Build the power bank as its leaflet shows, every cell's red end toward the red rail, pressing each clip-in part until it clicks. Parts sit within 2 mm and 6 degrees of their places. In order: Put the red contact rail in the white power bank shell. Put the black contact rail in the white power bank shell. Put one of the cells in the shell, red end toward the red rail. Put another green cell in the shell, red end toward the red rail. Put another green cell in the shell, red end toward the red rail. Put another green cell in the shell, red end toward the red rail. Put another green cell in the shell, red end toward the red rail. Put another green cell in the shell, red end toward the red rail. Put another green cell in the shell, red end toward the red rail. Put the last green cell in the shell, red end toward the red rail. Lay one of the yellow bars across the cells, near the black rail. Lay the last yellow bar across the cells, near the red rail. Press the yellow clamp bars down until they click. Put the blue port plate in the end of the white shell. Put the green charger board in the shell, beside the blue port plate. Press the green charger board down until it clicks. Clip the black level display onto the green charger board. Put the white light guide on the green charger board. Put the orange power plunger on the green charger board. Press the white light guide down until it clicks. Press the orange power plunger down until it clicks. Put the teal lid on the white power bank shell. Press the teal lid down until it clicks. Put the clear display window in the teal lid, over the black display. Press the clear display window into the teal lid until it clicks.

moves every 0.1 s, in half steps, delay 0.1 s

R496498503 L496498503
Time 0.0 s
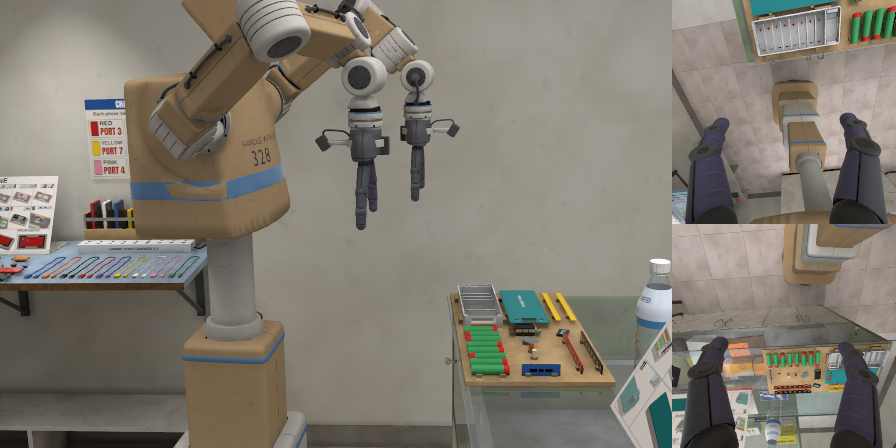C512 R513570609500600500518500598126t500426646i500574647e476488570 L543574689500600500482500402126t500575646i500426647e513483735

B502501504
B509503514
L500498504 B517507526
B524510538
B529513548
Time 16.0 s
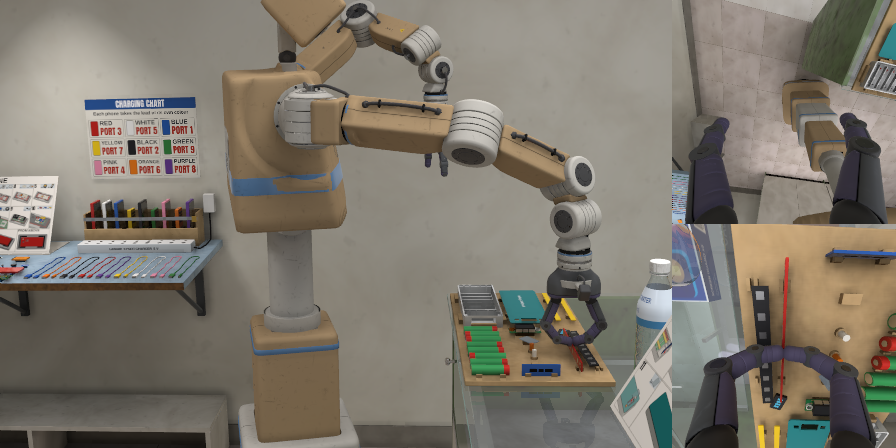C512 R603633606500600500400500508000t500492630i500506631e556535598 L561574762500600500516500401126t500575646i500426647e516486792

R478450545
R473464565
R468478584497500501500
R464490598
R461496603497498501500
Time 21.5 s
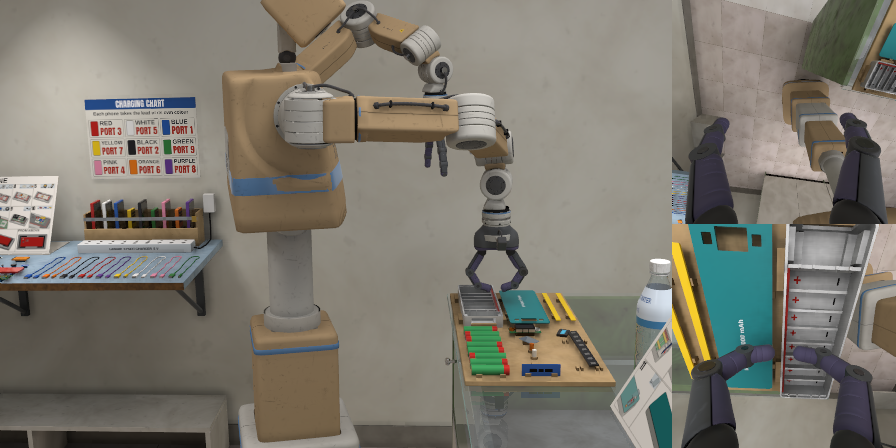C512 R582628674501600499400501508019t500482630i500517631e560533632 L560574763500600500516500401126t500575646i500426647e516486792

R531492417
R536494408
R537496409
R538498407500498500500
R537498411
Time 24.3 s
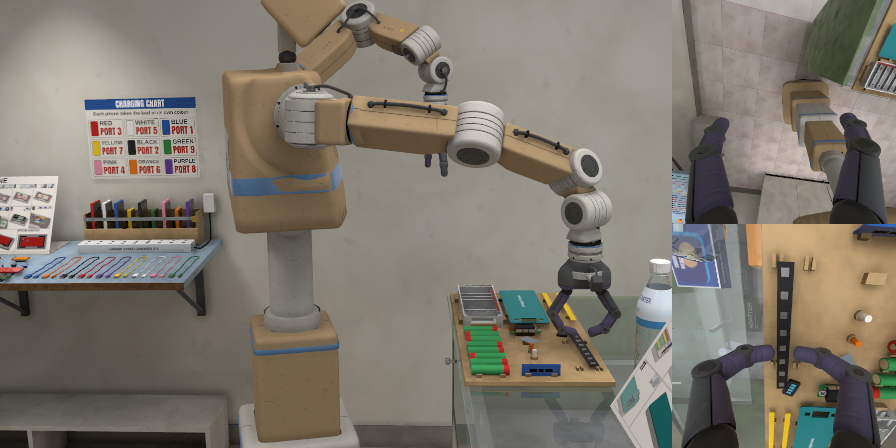C512 R609632611501600500400501506019t500482630i500517631e558537607 L561574762500600500516500401126t500575646i500426647e516486792

R494522499499500493500
R496514500
hold
R496496503501500498500
hold
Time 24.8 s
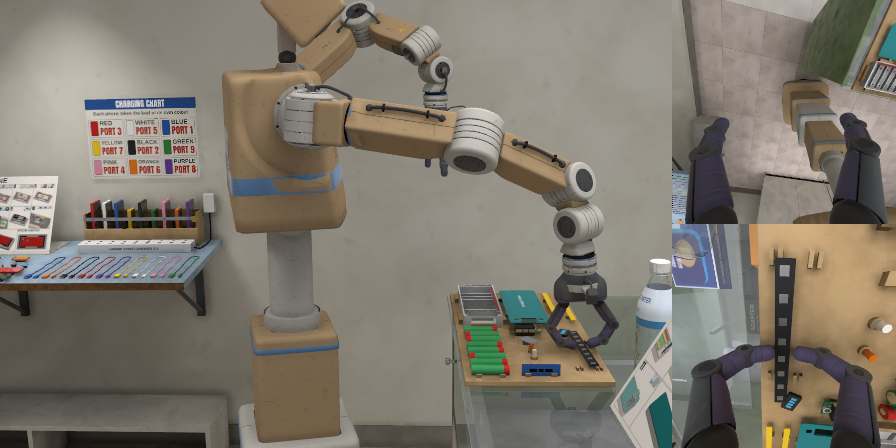C512 R609637611505600499400506505019t500482630i500517631e557539604 L561574762500600500516500401126t500575646i500426647e516486792

hold
hold
hold
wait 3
R497498501t500507500i500495500
hold
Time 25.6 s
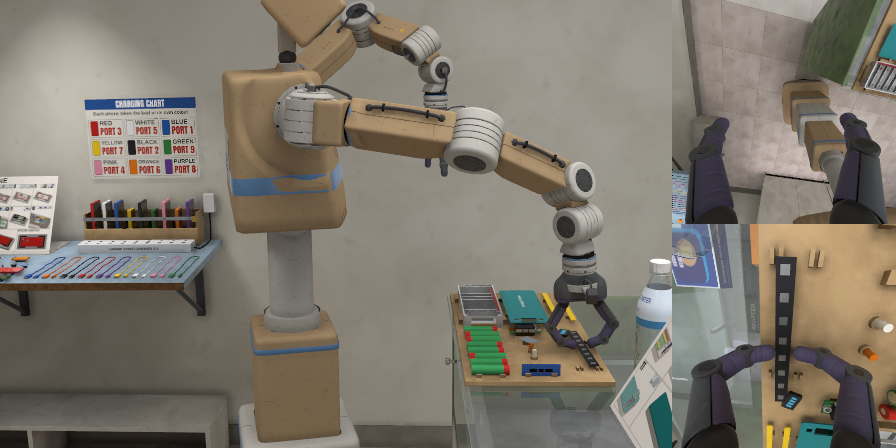C512 R609637611506600500400506505019t500482630i500517631e557538603 L561574762500600500516500401126t500575646i500426647e516486792

Ri500495500
Rt500499499i500499499
Rt500500498i500495497
Rt500502498i500494496
Ri500495497
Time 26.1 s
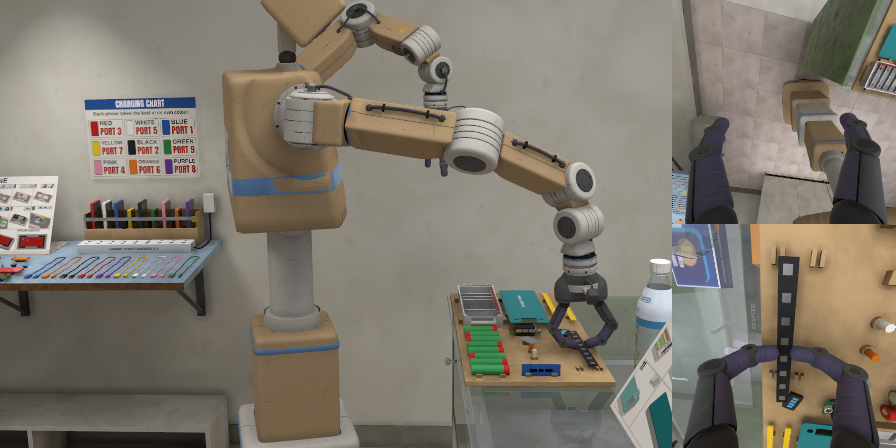C512 R610637611506600500400506505011t500486630i500514631e557539604 L561574762500600500516500401126t500575646i500426647e516486792

hold
Ri500495498
hold
R496494500
R496492498
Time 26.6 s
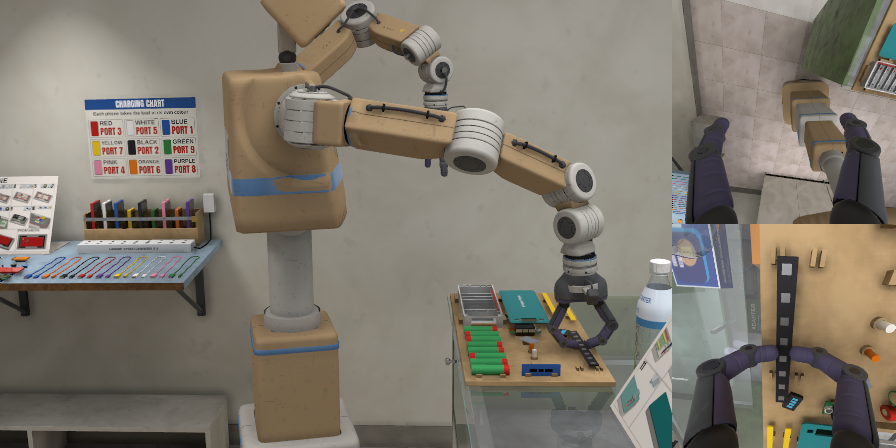C512 R610637611506600500400506505011t500486630i500514631e557539604 L561574762500600500516500401126t500575646i500426647e516486792

R496492494
R495494487500502500500
R495496482
R495496482500504500500
R494498484
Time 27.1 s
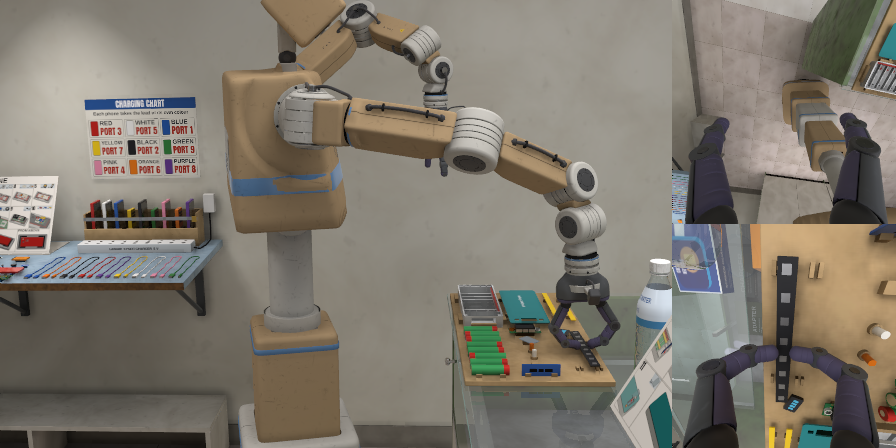C512 R610636608506600500400506506011t500486630i500514631e557539603 L561574762500600500516500401126t500575646i500426647e516486792

R495498487
R495498493
hold
hold
hold
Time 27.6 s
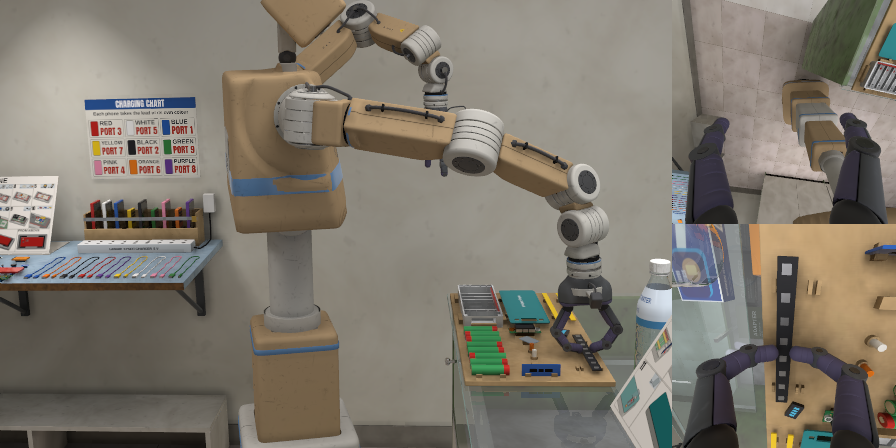C512 R610637605506600500400506508011t500486630i500514631e556539602 L561574762500600500516500401126t500575646i500426647e516486792

Rt500502499i500498499
Rt500501500i500499500
Rt500498500i500502500
Rt500495500i500505500
hold
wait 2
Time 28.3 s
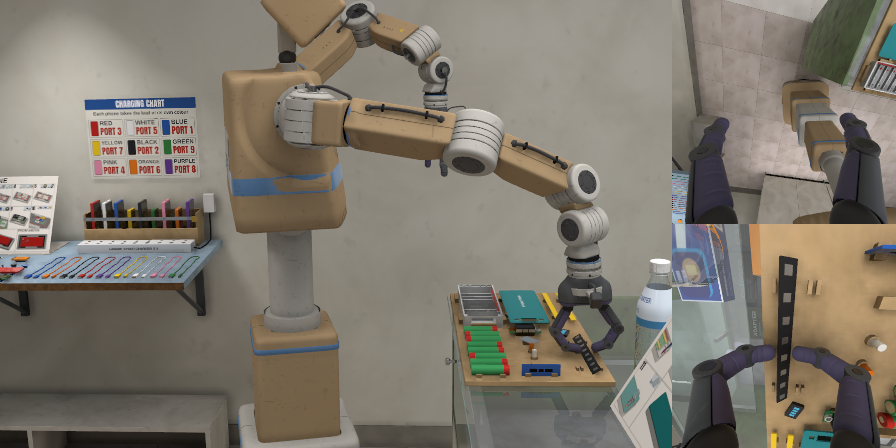C512 R610637605506600500400506508019t500482630i500517631e556539602 L561574762500600500516500401126t500575646i500426647e516486792

hold
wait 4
R493502497498502504500
R493504497499502511500
R498500504502500510500e508542575
R500498509
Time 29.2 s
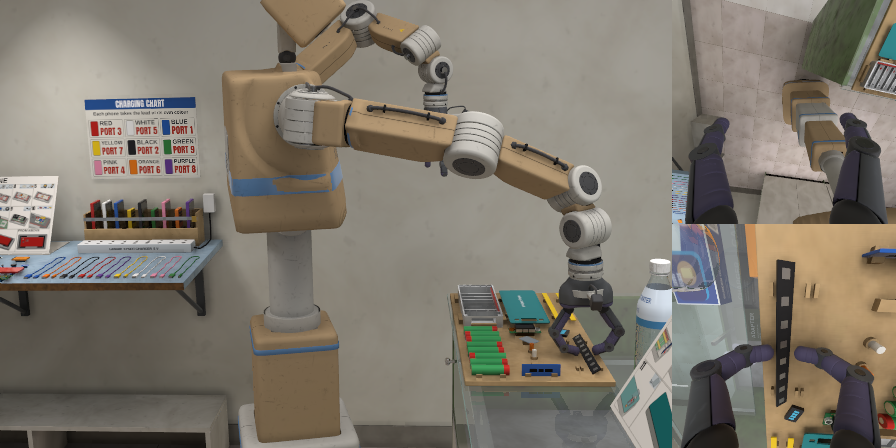C512 R609638604502600499400502509021t500481630i500519631e557542606 L560574762500600500516500401126t500575646i500426647e516486792

R493500505
hold
hold
hold
R493496501
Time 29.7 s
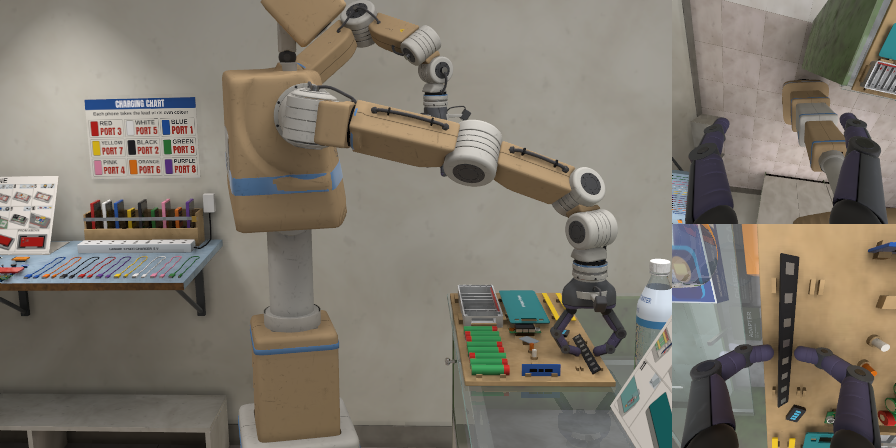C512 R610638605500600500400500508021t500481630i500519631e558545612 L560574762500600500516500401126t500575646i500426647e516486792

hold
hold
hold
hold
R488494501
hold
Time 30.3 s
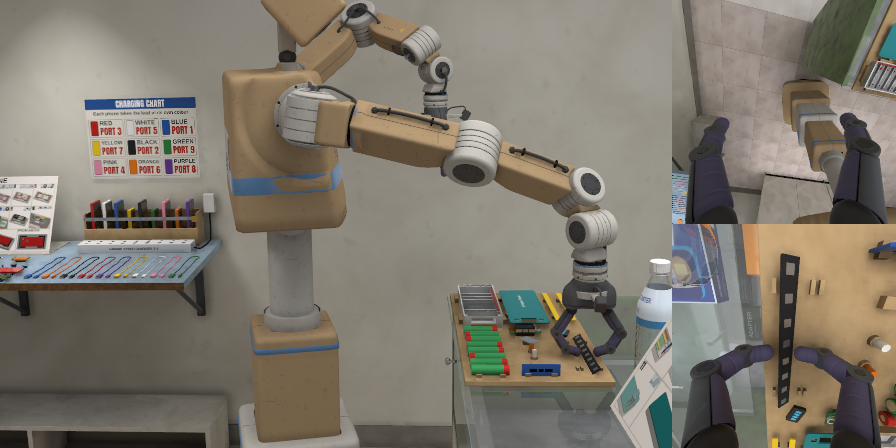C512 R610638605500600500400500508021t500481630i500519631e558545612 L561574762500600500516500401126t500575646i500426647e516486792

hold
hold
R496496500
R497496501
R499496502
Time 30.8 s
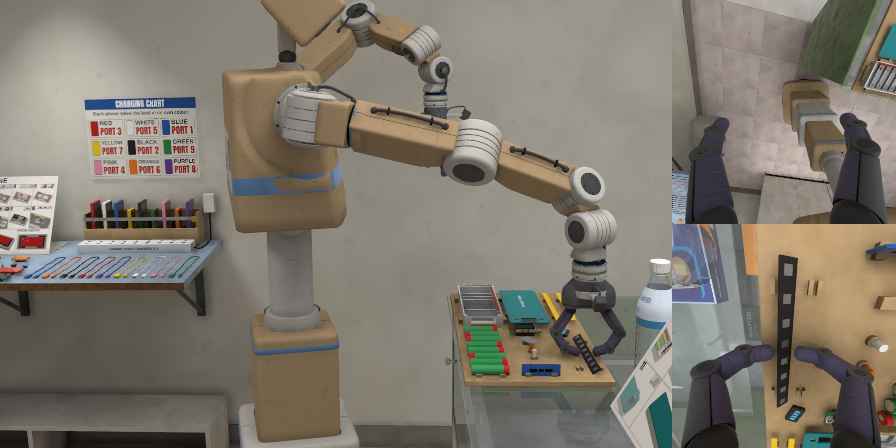C512 R610638605500600500400500508021t500481630i500519631e558545612 L561574762500600500516500401126t500575646i500426647e516486792

R499494502
R499494502
R497494501
R496496500
R496496500
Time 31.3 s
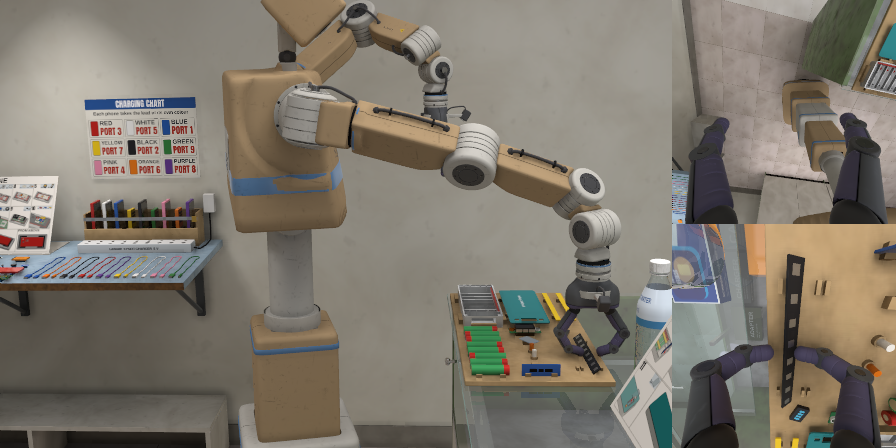C512 R612638605500600500400500508021t500481630i500519631e558547615 L561574762500600500516500401126t500575646i500426647e516486792

hold
hold
hold
R490496502t500507500i500495500
R488494503
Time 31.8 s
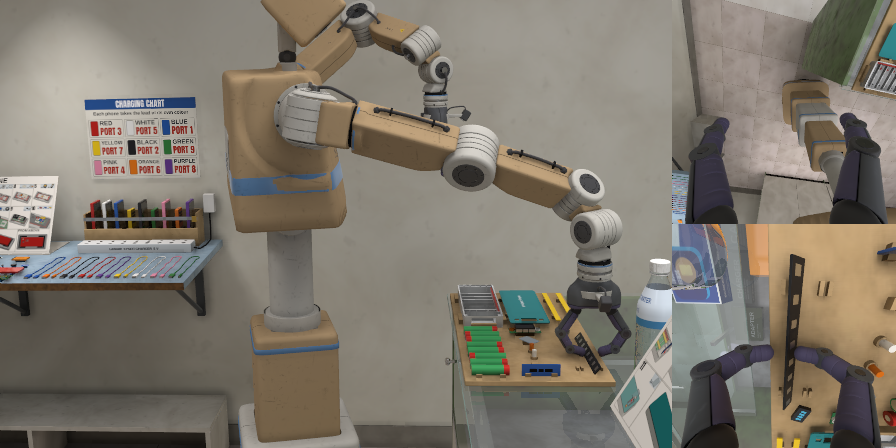C512 R612638605500600500400500508021t500481630i500519631e558548616 L561574762500600500516500401126t500575646i500426647e516486792

R486494502i500495500
R486494502t500503500i500501500
R487496500t500502500
R488494501t500503500
R488496503t500503500
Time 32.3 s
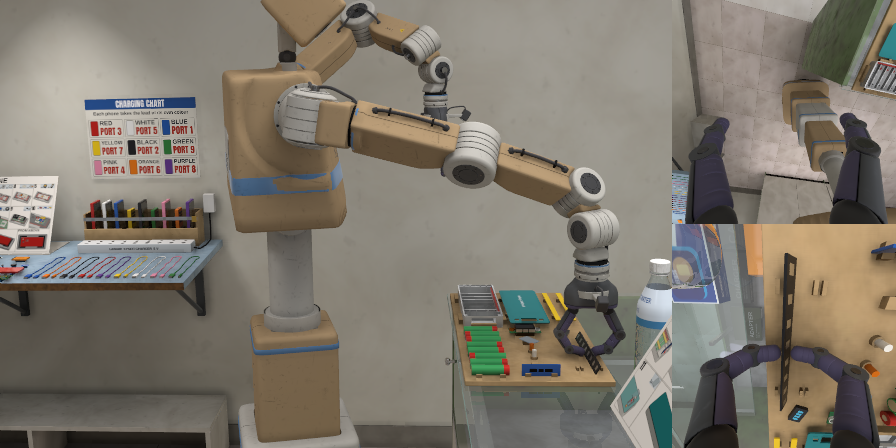C512 R611638605500600500400500508010t500489630i500516631e558546613 L561574762500600500516500401126t500575646i500426647e516486792

R488494503t500504500
R488496501t500504500
R488496501t500504500
R488496501t500500499i500495498
Rt500501500i500495500
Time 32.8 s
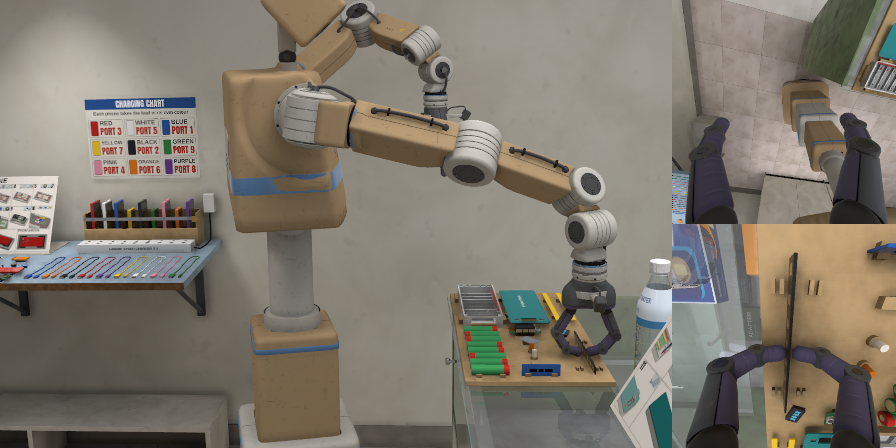C512 R610638605500600500400500508005t500494630i500517631e558545611 L561574762500600500516500401126t500575646i500426647e516486792

Ri500495500
Ri500495500
Rt500499499i500499499
Rt500501498i500497498
Rt500503497i500496497
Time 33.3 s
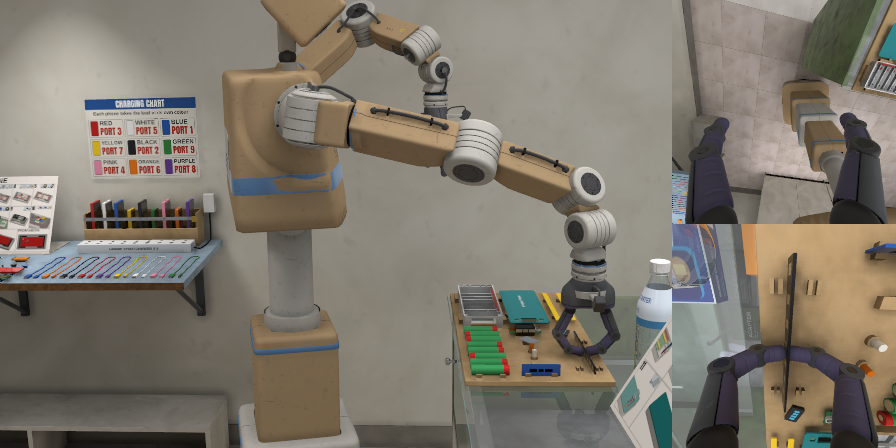C512 R610638605500600500400500508001t500494630i500511631e558544611 L561574762500600500516500401126t500575646i500426647e516486792

Rt500503498
hold
Ri500497499
Rt500502499i500498499
Rt500501500i500499500
Rt500499500i500501500
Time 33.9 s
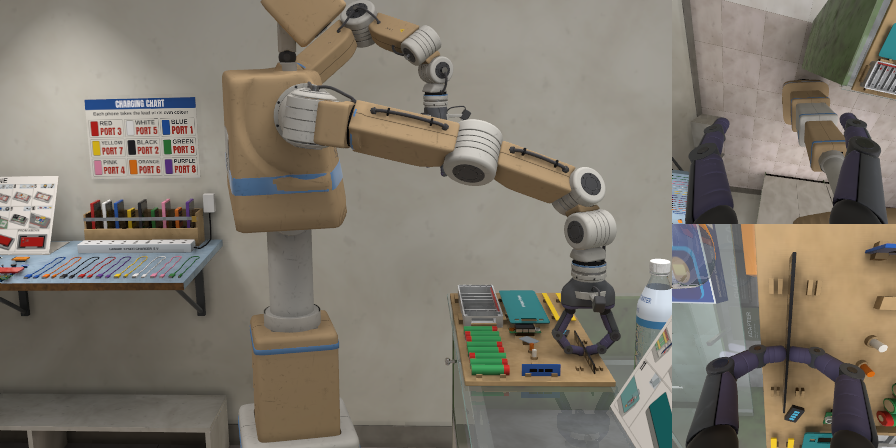C512 R610638605500600500400500508000t500495629i500511630e558545611 L561574762500600500516500401126t500575646i500426647e516486792

Rt500497500i500503500
hold
hold
R490494502t500496500i500498500
R488492501i500498500
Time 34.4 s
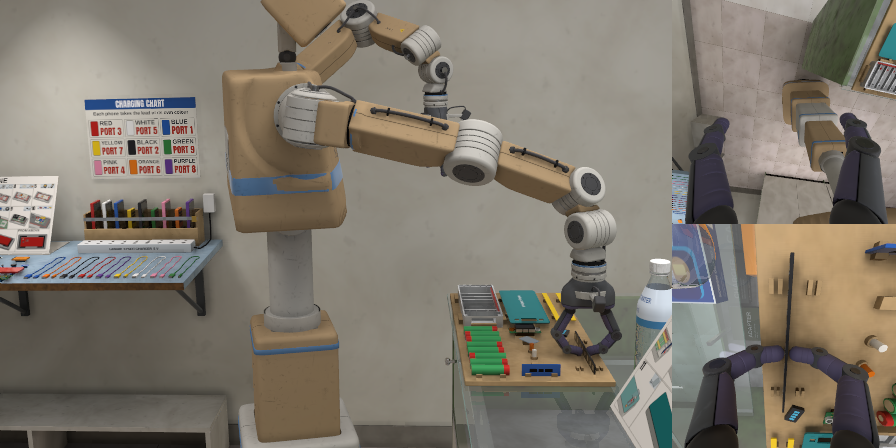C512 R610638605500600500400500508005t500492629i500514630e558544611 L561574762500600500516500401126t500575646i500426647e516486792

R488488501t500497501i500499501
R488484503t500498501
R489482504
R491484500t500499500
R491488500
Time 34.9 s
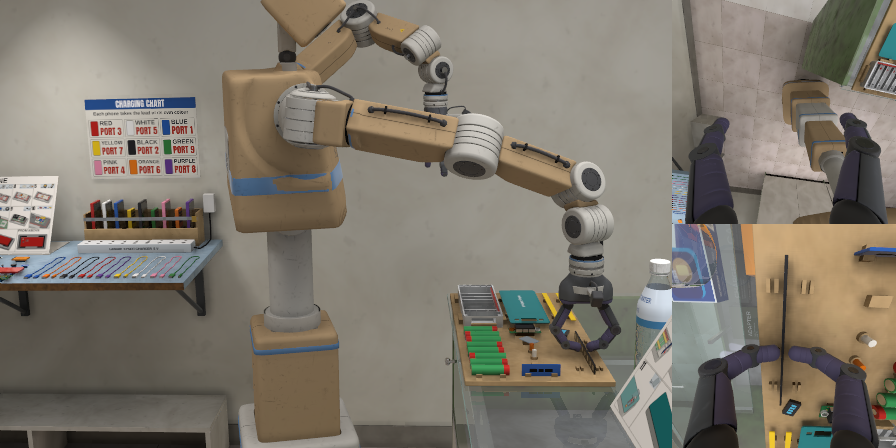C512 R609636605501600500400501508008t500488630i500512631e557541607 L561574762500600500516500401126t500575646i500426647e516486792

R493492501
hold
hold
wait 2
Rt500505500i500495500
R495496502
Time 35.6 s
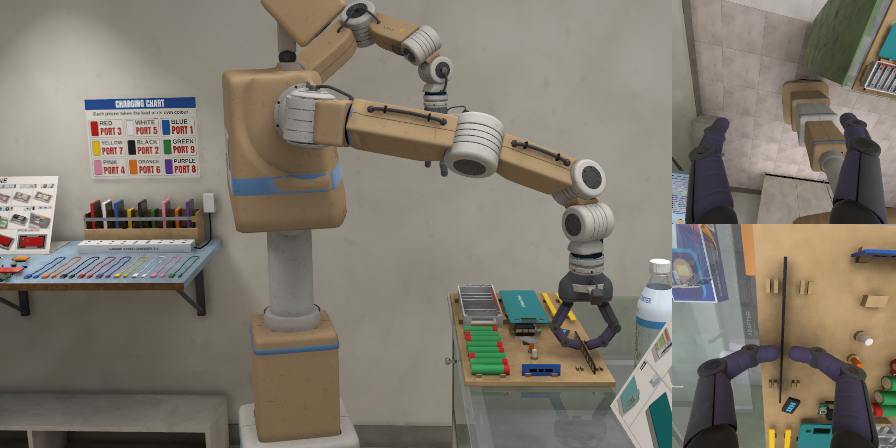C512 R609635605500600500400500508008t500487630i500512631e557541606 L561574762500600500516500401126t500575646i500426647e516486792

Rt500505500i500495500
Rt500504500i500495500
Rt500499499i500499499
R493494501t500501498i500495497
R493490501t500502498i500495496
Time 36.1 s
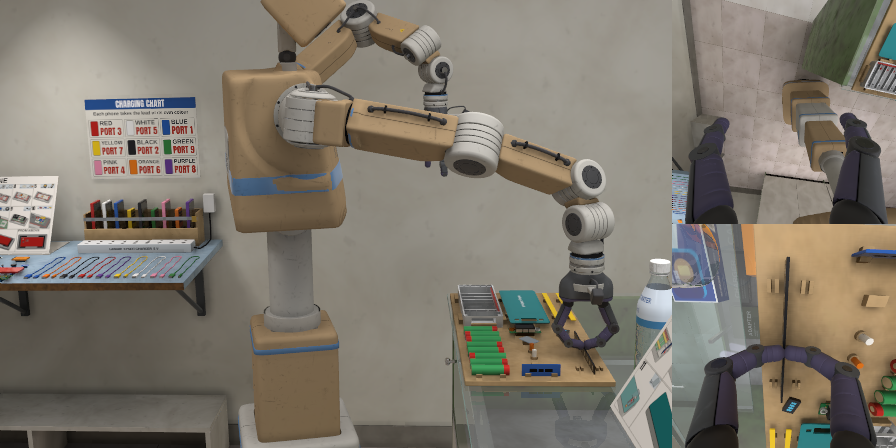C512 R609635605500600500400500508000t500492630i500507631e558541607 L561574762500600500516500401126t500575646i500426647e516486792

R492482503i500495497
R488464510t500504498i500494497
R479448521499500502500i500493496
R467450540
R455462560t500505497i500492495
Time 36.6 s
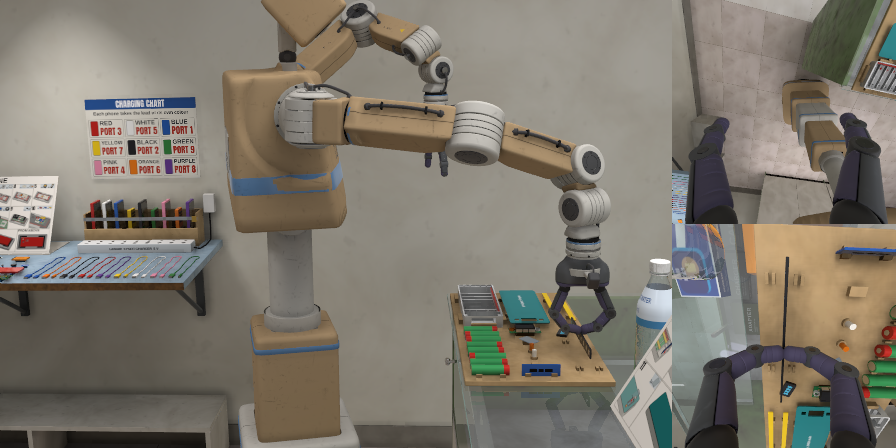C512 R607627608500600500400500508000t500492630i500506630e557535602 L561574762500600500516500401126t500575646i500426647e516486792

R446476578497500501500t500506497i500491495
R443490586i500490494
R441496589
R438498590499500502500t500506496e512496530
R439498588497500501500e515494543
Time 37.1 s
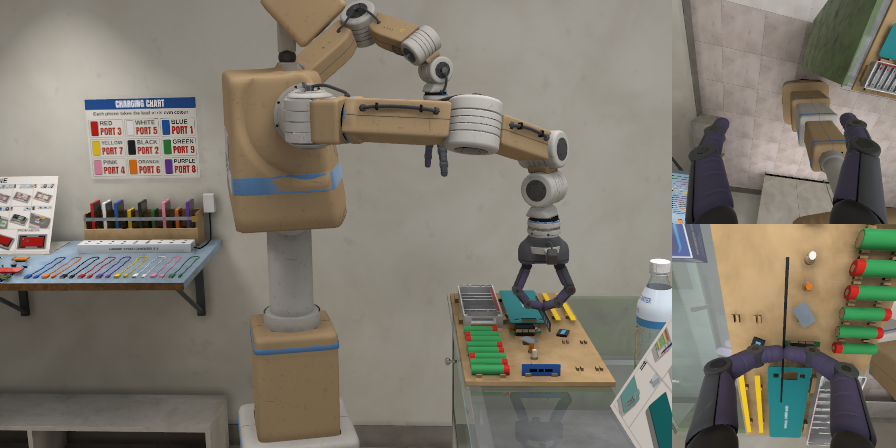C512 R594624630501600498400501508000t500493630i500506630e556531599 L561574762500600500516500401126t500575646i500426647e516486792

R441498589e517488553
R441498589499500502500e516494559
R442496587497500501500e512492568
R441498589e510490576 Le505502494
R442498587499498502500
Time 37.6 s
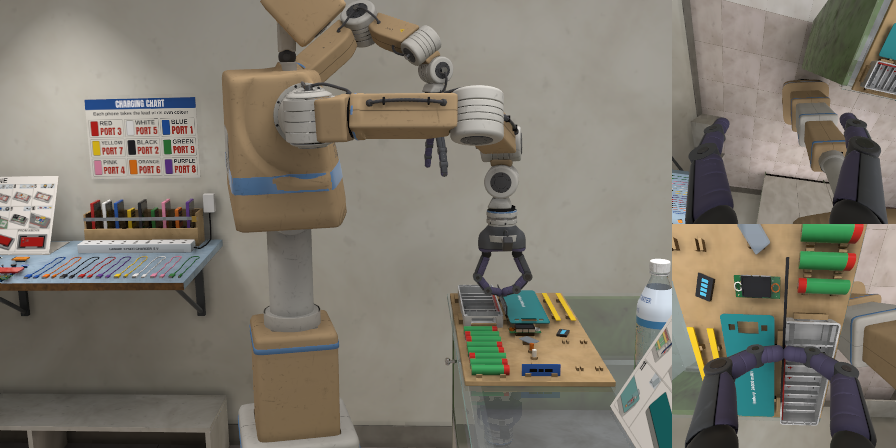C512 R579624654501600495400501508000t500493630i500506630e559529612 L561574762500600500516500401126t500575646i500426647e516486792

R440498587499498502500
R442502583497500501500e498498586
R453508570e493498579
R466512552e493508556
R481508526
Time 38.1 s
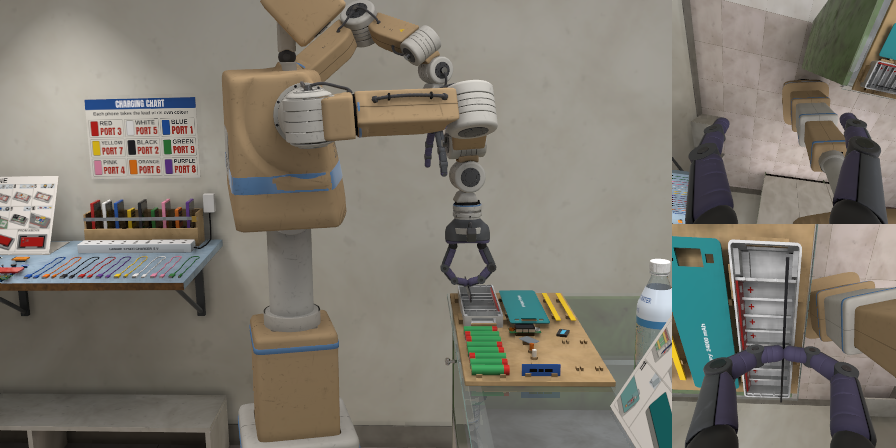C512 R566625675500600494400500508000t500493630i500506630e560528633 L560574763500600500516500401126t500575646i500426647e516485792

hold
R497498496502500501500
hold
hold
R497500496
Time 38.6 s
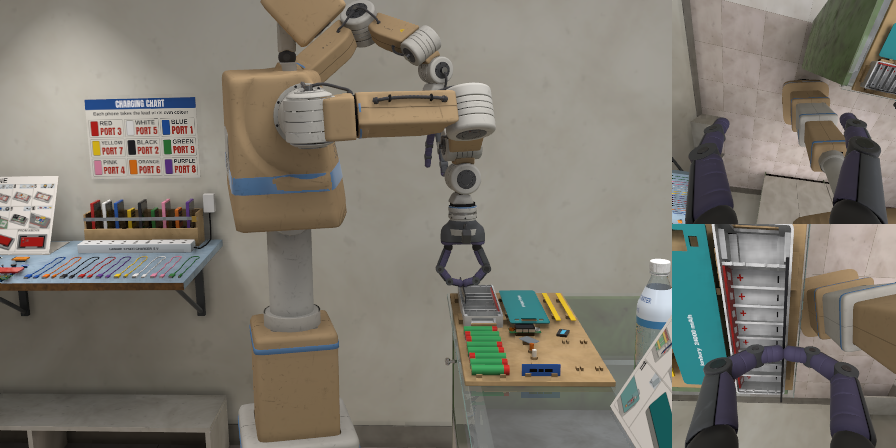C512 R565626677499600494400500508000t500492630i500506630e560529636 L561574762500600500516500401126t500575646i500426647e516486792

R497504496
R497504496
hold
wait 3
R499498497
R502498496
